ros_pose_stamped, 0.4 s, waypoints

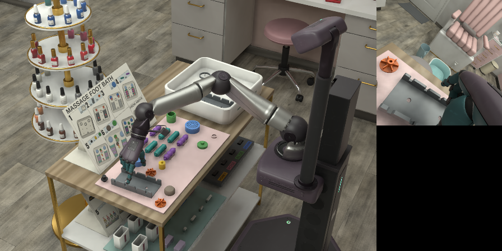R 521 446 72, -1 -1 -100, -5 100 -1, 70, tips 15 -12 123, 15 103 124, 6 44 74, -10 40 66, -21 39 60. Base. Camera -449 1700 1474, 41 -69 -60, -86 -51 0
pose: {position: {x: 0.5214, y: 0.4457, z: 0.0717}, orientation: {x: 0.026, y: -1.000, z: 0.003, w: 0.003}}
gripper: {position: 0.0702}
thumb: {thumb_x: 0.0154, thumb_y: -0.0115, thumb_z: 0.1232}
index: {index_x: 0.0148, index_y: 0.1035, index_z: 0.1244}
middle: {middle_x: 0.0061, middle_y: 0.0438, middle_z: 0.0740}
ring: {ring_x: -0.0097, ring_y: 0.0402, ring_z: 0.0663}
little: {little_x: -0.0212, little_y: 0.0394, little_z: 0.0597}
base: {forward: 0.0000, left: 0.0000, turn_left: 0.000}

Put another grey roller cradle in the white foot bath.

pose: {position: {x: 0.5216, y: 0.4483, z: 0.0327}, orientation: {x: 0.041, y: -0.999, z: 0.001, w: 0.000}}
gripper: {position: 0.0699}
thumb: {thumb_x: 0.0154, thumb_y: -0.0116, thumb_z: 0.1235}
index: {index_x: 0.0148, index_y: 0.1047, index_z: 0.1240}
middle: {middle_x: 0.0061, middle_y: 0.0437, middle_z: 0.0737}
ring: {ring_x: -0.0098, ring_y: 0.0404, ring_z: 0.0655}
little: {little_x: -0.0210, little_y: 0.0395, little_z: 0.0597}
base: {forward: -0.0003, left: 0.0002, turn_left: 0.000}
